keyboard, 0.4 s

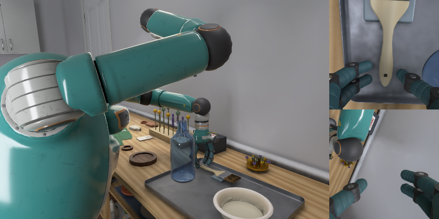R 109 20 866, 62 61 49, 16 -71 69, 50, tips 0 -34 146, 12 33 147, -12 33 147. L 144 414 882, 2 100 -3, -78 -1 -63, 35, tips 0 27 146, 12 -25 147, -12 -25 147. Base. Camera 447, -1 21 98, 100 3 0

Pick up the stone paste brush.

L> d1 f10
